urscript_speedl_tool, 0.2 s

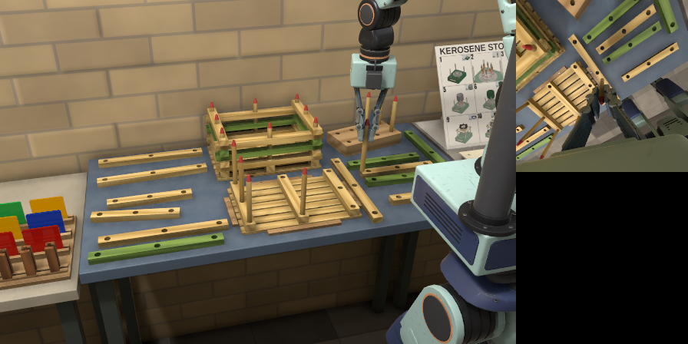R 252 550 1109, 0 100 1, 99 0 -12, 10. Base. Camera 726, 0 51 86, 100 1 0

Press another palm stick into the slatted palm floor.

speedl(in_tool([-0.235, -0.052, 0.040, 0.00, 0.00, 0.00]), a=5)
rq_move(255)
set_base([0.000, 0.000, 0.00])
